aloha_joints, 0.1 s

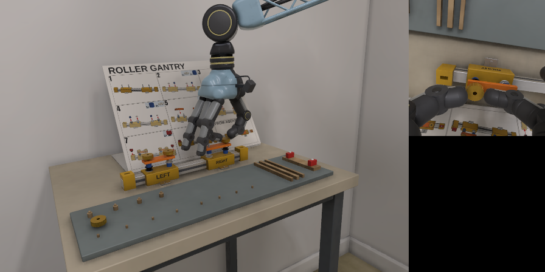R joints 71 80 70 78 -75 73 -43, 703 -472 69, 0 1 -100, 70 71 1, 20, tips 0 -24 158, 30 95 176, 0 19 160, -30 99 175. Torso joints 621. Camera 618 261 272, 18 -95 -26, -98 -17 -5
[1.241, 1.395, 1.216, 1.362, -1.304, 1.269, -0.743, 0.13, 0.000, -0.024, 0.158, 0.030, 0.095, 0.176, 0.000, 0.019, 0.160, -0.030, 0.099, 0.175, 0.621]

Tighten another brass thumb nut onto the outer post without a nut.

[1.247, 1.408, 1.238, 1.362, -1.324, 1.289, -1.096, 0.15, 0.000, -0.026, 0.158, 0.030, 0.109, 0.169, 0.000, 0.022, 0.160, -0.030, 0.110, 0.168, 0.620]
